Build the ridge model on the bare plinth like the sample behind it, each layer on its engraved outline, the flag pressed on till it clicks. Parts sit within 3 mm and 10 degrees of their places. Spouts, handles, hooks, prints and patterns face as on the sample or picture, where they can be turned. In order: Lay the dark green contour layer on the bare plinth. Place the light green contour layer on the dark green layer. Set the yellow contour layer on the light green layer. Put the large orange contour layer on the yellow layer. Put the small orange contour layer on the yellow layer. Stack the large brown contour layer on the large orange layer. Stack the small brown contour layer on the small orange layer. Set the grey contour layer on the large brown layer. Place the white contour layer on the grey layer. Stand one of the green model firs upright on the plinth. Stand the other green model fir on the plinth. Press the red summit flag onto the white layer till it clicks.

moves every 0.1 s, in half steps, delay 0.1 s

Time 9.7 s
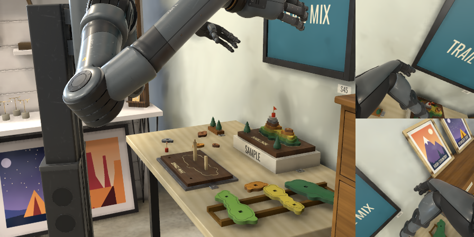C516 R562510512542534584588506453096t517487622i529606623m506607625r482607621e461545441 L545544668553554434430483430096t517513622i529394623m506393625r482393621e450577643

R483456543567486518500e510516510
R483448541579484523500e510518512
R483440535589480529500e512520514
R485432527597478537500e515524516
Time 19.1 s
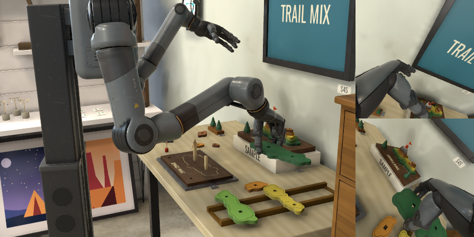C516 R564612555506600496576498566070t516504624i528591625m506591624r487541557e472581493 L545544668553554434430483430096t517513622i529394623m506393625r482393621e450578643

R397500582500512502500e458504507
R397500582500512502500e466504511
R397500582500512500500e480502509
R397500582500512500500e496502506
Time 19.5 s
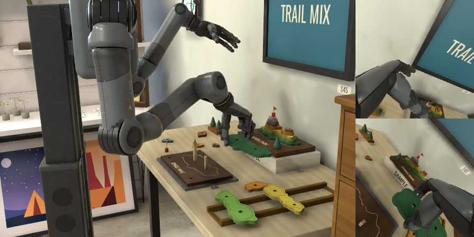C516 R542612573505600495581499558070t516504624i528591625m506591624r486543556e463582495 L545544668553554434430483430096t517513622i529394623m506393625r482393621e450577643

R399502581500512502500e510502514
R403500579502512502500e531500517
R412500569502512500500e529500525
R426502557500510500500e505502536
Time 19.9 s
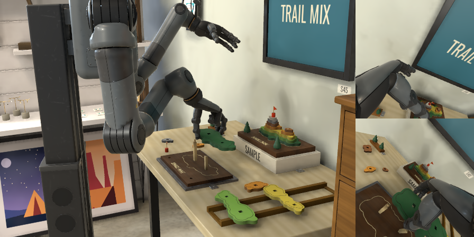C516 R520612590505600495586498550070t516504624i528591625m506591624r486543556e465582497 L545543668553554435430483430096t517513622i529394623m506393625r482393621e450578643

R451502538
R475504521500502502500
R490514506
R500520500
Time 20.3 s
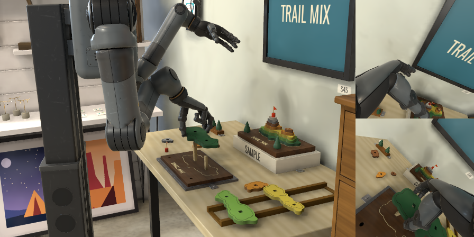C516 R511613598505600494588498547070t516504624i528591625m506591624r486543556e465583503 L545544668553554434430483430096t517513622i529394623m506393625r482393621e450578643

hold
Rt504529497
R500500500
hold
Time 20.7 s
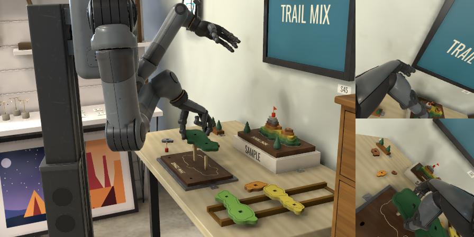C516 R511615598504600495588499547070t517504624i528591625m506591624r486543556e465583503 L545544668553554434430483430096t517513622i529394623m506393625r482393621e450578643

hold
hold
R498502498
R496506500
R496508500
